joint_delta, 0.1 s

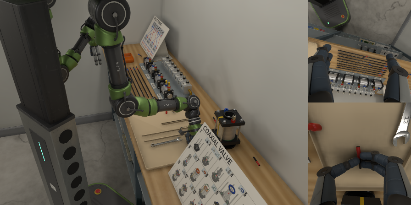R joints 27 -1 82 -41 -84 -82, 368 -445 865, -1 0 -100, 48 87 -1, 0, tips 0 -9 129, 12 9 131, -12 9 131. L joints 7 -6 130 -34 -99 -135, 414 320 1123, 0 0 -100, 42 91 0, 126, tips 0 75 145, 12 -74 147, -12 -74 147. Torso joints 817. Base. Camera -518 -900 1780, 65 52 -55, 63 -78 1

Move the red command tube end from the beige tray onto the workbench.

R499498510501493495499t500503498i500498499m500496498 B500500500
